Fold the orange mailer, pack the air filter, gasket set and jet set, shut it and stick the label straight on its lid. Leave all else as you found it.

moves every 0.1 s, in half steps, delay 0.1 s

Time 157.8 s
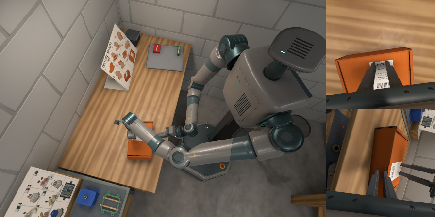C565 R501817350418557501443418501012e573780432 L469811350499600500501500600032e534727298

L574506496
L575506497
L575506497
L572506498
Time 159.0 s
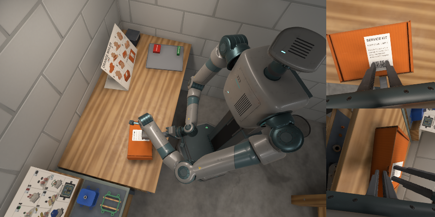C565 R501818350418557501443418501012e573780432 L488812350499600500502500600032e541734283

R544472509 L495422471507500500500
R547460521502500501511 L496410444510500503511
R543448536 L500410414515498507500
R539436548500500500512 L500408392518498509511
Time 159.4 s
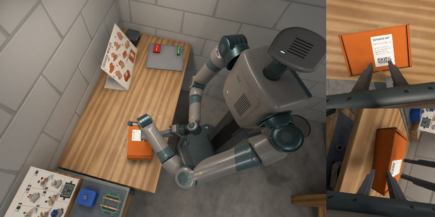C565 R507813352418558501442418501038e576781434 L488801345498600504502496600049e540730277

R534428554 L500410379523498510500
R530430556e503492548 L500414382523500510500
R521450541 L500438414
R512472524 L501466456508500503500
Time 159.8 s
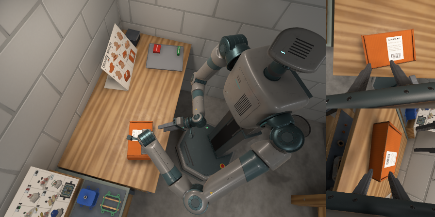C565 R513802360419558501442419501050e578780442 L487786326492598516501484599060e548725254

hold
L500496500
hold
hold
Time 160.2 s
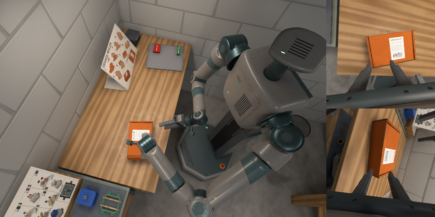C565 R513800362418558501442418501050e578779444 L487784322492598518501482598060e551724248

hold
hold
hold
R502500501
